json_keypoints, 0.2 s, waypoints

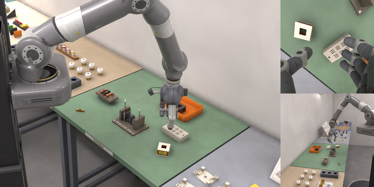R 592 51 125, 1 0 -100, 23 97 0, 65, tips 0 -45 176, 30 43 178, 0 43 178, -30 43 178. Base. Camera 62 -1297 1123, 24 82 -52, 97 -25 4
{"arm": {"points": [591.4, 51.2, 244.7, 582.4, 10.1, 124.5, 602.2, 92.6, 124.8], "thumb": [0.0, -45.3, 175.8], "index": [30.3, 43.3, 177.9], "middle": [0.0, 42.9, 178.2], "ring": [-30.3, 43.1, 177.9]}, "base": [0.0, 0.0, 0.000]}

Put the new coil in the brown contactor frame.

{"arm": {"points": [565.9, 4.5, 239.1, 549.4, -35.0, 119.1, 581.9, 44.4, 119.1], "thumb": [0.0, -46.2, 175.9], "index": [30.3, 43.7, 178.6], "middle": [0.0, 43.2, 178.2], "ring": [-30.3, 43.3, 178.0]}}
